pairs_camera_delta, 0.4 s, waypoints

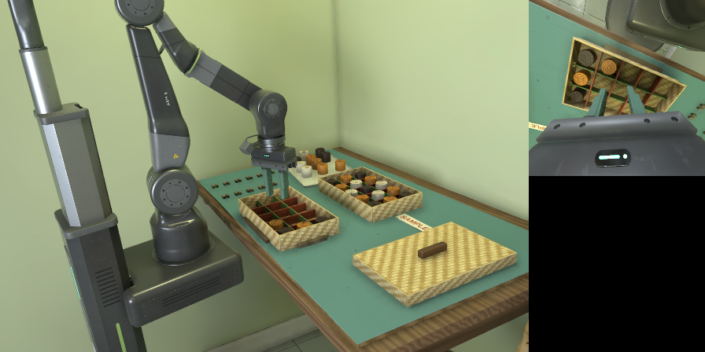R 32 42 1166, 10 93 34, -78 -14 62, 37. Base. Camera 554, -10 -93 -34

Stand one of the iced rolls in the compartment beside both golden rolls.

position x=+27 y=-47 z=+86 rotation rx=-0.7 ry=-7.6 rz=-2.5 grip=+6 | base forward=+0 left=+0 turn_left=+0.0
